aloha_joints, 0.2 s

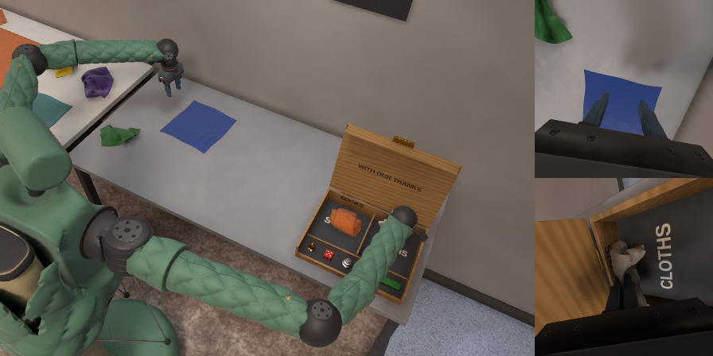R joints 80 91 -90 81 -83 48 -100, 688 -921 891, 52 -3 -86, -86 4 -52, 3. L joints 96 34 -101 84 -84 83 -48, 898 154 952, 0 0 -100, 99 -13 0, 51. Torso joints 623. Base. Camera -353 -814 2258, 58 23 -78, 42 -91 4
[1.684, 0.590, -1.756, 1.471, -1.471, 1.451, -0.830, 0.46, 1.391, 1.592, -1.578, 1.410, -1.447, 0.841, -1.751, 0.02, 0.623, 0.000, 0.000, 0.000]

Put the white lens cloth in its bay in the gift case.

[1.684, 0.589, -1.756, 1.469, -1.471, 1.451, -0.831, 0.46, 1.371, 1.619, -1.590, 1.435, -1.420, 0.790, -1.766, 0.00, 0.623, 0.000, 0.000, 0.000]
